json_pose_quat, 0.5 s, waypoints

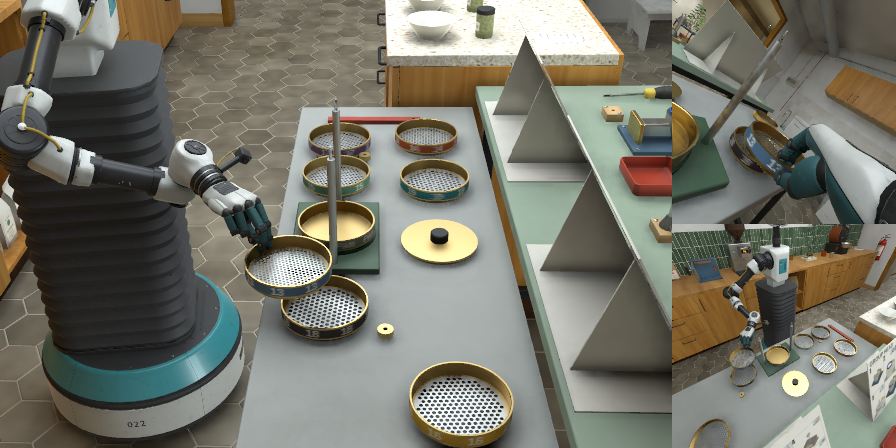R 378 -593 89, 32 -47 -82, 47 -68 57, 0, tips 15 39 124, 23 55 125, 7 54 125, -10 43 56, -22 42 51. Base. Camera 410 -1778 878, 7 84 -54, 99 -10 -2
{"arm": {"position": [0.378, -0.593, 0.089], "rotation": [0.283, 0.911, 0.285, 0.089], "gripper": 0.000, "thumb": [0.015, 0.039, 0.124], "index": [0.023, 0.055, 0.125], "middle": [0.007, 0.054, 0.125], "ring": [-0.010, 0.043, 0.056], "little": [-0.022, 0.042, 0.051]}, "base": [0.000, 0.000, 0.000]}

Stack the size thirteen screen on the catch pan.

{"arm": {"position": [0.358, -0.470, 0.096], "rotation": [0.273, 0.871, 0.390, 0.122], "thumb": [0.017, 0.057, 0.117], "index": [0.021, 0.045, 0.121], "middle": [0.005, 0.044, 0.120], "little": [-0.021, 0.041, 0.052]}}
